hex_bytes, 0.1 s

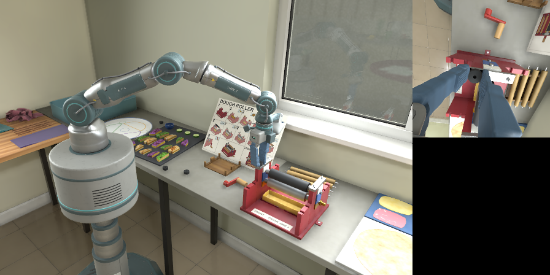R 221 647 1132, 0 100 1, 74 0 67, 25. Base. Camera 838, 0 43 90, 100 0 0

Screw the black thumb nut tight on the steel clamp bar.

7DE7F48017FE804AB0D5C800800800
